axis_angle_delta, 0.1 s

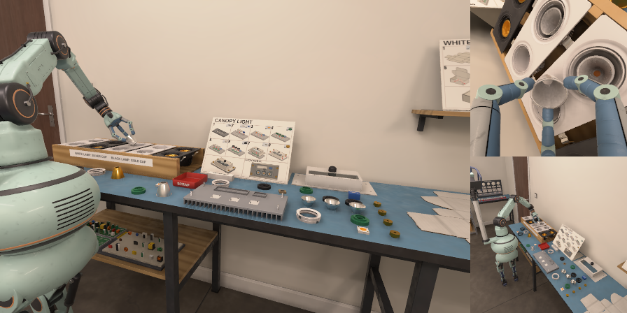R 49 -580 952, -67 -15 -73, 71 17 -68, 49, tips 0 -31 146, 29 16 146, -29 16 146. Base. Camera -854 478 1150, 28 -93 -22, -96 -29 3

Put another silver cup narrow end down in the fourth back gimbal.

position: -0.4 0.0 0.4; rotation: 0.22 -0.97 0.00 10.0; gripper: 3.4; thumb: 0.0 0.4 -0.1; index: -0.8 -0.3 -0.2; middle: 0.7 -0.3 -0.2
base: 0.0 0.0 0.0
